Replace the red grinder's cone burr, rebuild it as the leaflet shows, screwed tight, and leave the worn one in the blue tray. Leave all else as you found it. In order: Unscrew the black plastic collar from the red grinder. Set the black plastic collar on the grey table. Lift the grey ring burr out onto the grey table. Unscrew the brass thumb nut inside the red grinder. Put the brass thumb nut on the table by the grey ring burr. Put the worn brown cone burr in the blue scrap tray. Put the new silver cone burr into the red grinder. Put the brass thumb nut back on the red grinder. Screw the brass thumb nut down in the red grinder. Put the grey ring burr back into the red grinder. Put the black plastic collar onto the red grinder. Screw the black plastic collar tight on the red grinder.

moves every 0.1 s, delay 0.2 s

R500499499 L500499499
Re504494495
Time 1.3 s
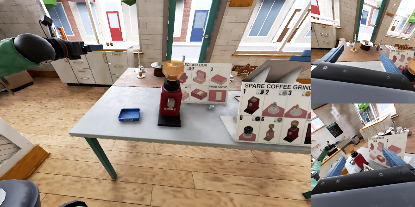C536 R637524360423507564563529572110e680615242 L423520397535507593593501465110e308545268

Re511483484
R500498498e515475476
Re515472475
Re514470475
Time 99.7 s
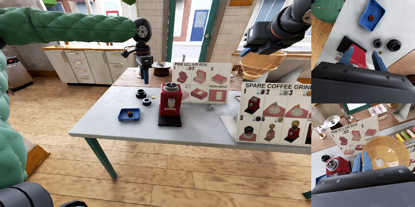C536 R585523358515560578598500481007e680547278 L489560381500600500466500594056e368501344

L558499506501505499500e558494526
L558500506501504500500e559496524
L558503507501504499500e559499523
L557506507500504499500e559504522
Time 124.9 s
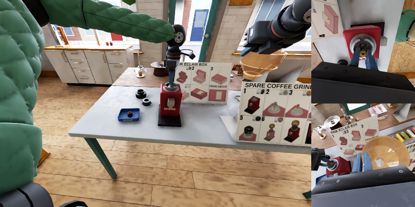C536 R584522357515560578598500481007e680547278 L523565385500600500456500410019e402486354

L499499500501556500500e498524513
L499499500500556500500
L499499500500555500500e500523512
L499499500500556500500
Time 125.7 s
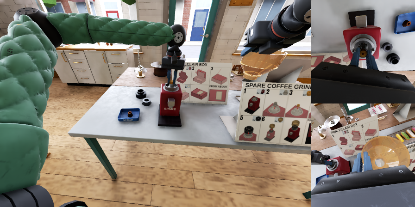C536 R584522357515560578598500481007e680547278 L522565385500600500410500544019e398502362

L500499500500556500500e502519509
L500499500500556500500
L500499499500557500500e503518508
L500499499500556499500
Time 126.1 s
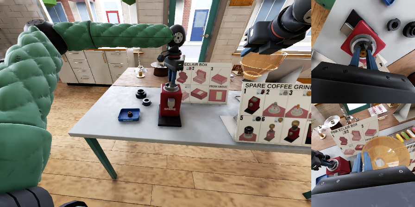C536 R584523357515560578598500481007e680547278 L522566385500600500467500594019e398509365

L500499499500555499500e503518507
L500499499500555500500
L500499499500557500500e504518507
L500499498500556499500
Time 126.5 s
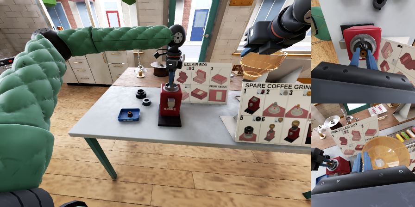C536 R584523357515560578598500481007e680547278 L522565385500600500544500590019e398516367

L500499498500555500500e503516506
L500499498500556500500
L500499498500556500500e504516506
L500499498500556500500
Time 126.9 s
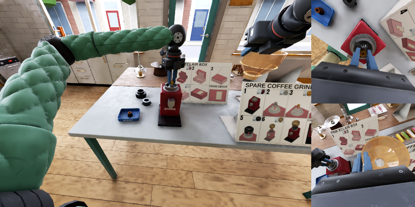C536 R584522357515560578598500481007e680547278 L522565385500600500594500533019e398521368

L500499498500556500500e504515505
L499499498500556500500
L499499498500555500500e504515505
L499499498500553500500
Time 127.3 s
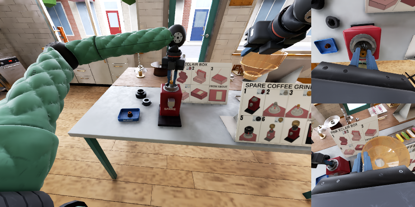C536 R584522357515560578598500481007e680547278 L523565385500600500590500456019e398526370

L499499498500534500500
hold
hold
hold
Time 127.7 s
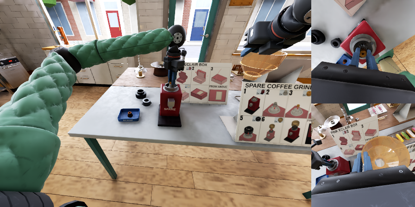C536 R584523357515560578598500481007e680547278 L523566385500600500550500413019e399531371

L499499498500500500513
hold
hold
hold
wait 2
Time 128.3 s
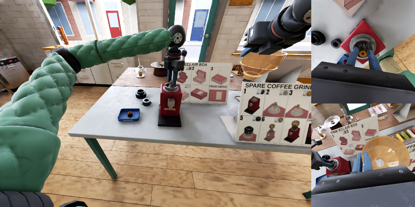C536 R584523357515560578598500481007e680547278 L523566385500600500550500413032e399532371

L499499500500489500500e502498500
L499499500500468500500
L498498499500452500500e502493499
L498498499500444500500
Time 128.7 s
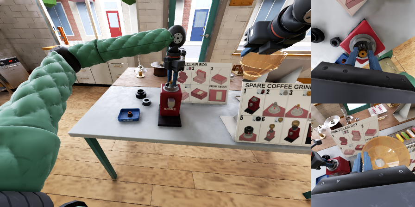C536 R584522357515560578598500481007e680547278 L523566385500600500558500419032e399530371

L498498499500443499500e501490498
L499498499500445499500
L499499499500445500500e502489498
L499499499500445500500
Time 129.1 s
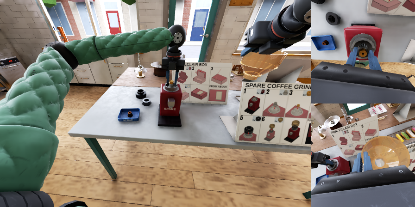C536 R584522357515560578598500481007e680547278 L523566385501600500599499483032e398526370

L499498499500444500500e503489498
L499498499500445500500
L499498499500445500500e502487497
L499499499500444499500
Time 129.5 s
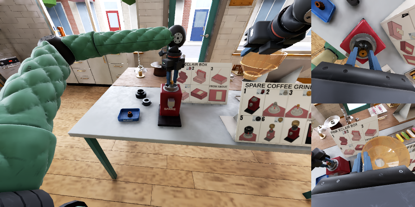C536 R584522357515560578598500481007e680547278 L523566385500600500582500557032e398521368

L498498499500445499500e502489497
L498499499500446500500
L499498499500444500500e504487497
L499499499500444500500
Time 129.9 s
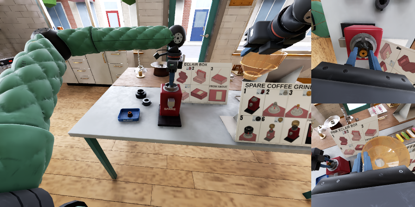C536 R584522357515560578598500481007e680547278 L523566385501600500518499598032e397515367

L499498500500444499500e504486496
L499499499499445499500
L499498499500445499500e505486496
L499499499500444500500
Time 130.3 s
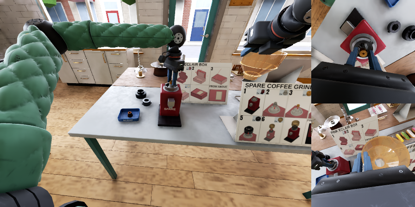C536 R584522357515560578598500481007e680547278 L523566385500600501443500582032e398509364

L499498499500444500500e506484495
L498499499499444500500
L498498499500445499500e506484494
L498498499500445499500
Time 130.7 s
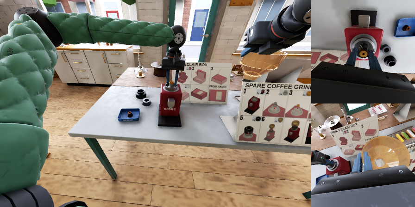C536 R584523357515560578598500481007e680547278 L523566385500600500402500517032e399502362

L499498499500457500500
L499499500500478500500
hold
hold
